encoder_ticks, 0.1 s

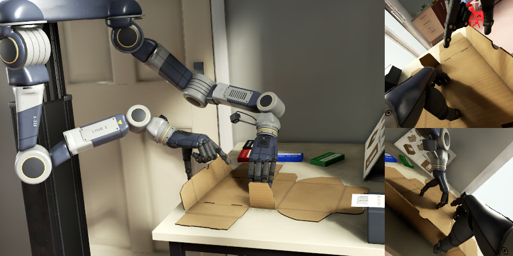R joints -3 1 -45 101 -32 -51 37, 431 68 82, 36 13 -92, 87 32 38, 73, tips 17 -13 123, 15 105 124, 6 44 74, -10 40 66, -22 39 59. L joints 39 50 -70 56 84 -71 -70, 527 166 17, -8 -3 -100, -25 97 -1, 76, tips 15 -1 124, 21 -91 126, 3 -91 123, -12 -93 122, -27 -92 108. Torso joints 589. Base. Camera 1125 -1115 498, -52 83 -21, 85 51 -7
2010,2057,1539,3201,1689,1473,2467,73,17,-13,123,15,105,124,6,44,74,-10,40,66,-22,39,59,2493,2613,1254,2687,2999,1241,1251,76,15,-1,124,21,-91,126,3,-91,123,-12,-93,122,-27,-92,108,589,0,0,2048

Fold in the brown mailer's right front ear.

2044,1986,1582,3278,1807,1470,2285,72,16,-13,122,15,106,124,6,44,74,-10,40,67,-21,39,59,2487,2609,1251,2670,2999,1240,1242,73,15,-3,124,21,-91,126,4,-92,125,-12,-92,122,-27,-93,108,588,0,0,2048
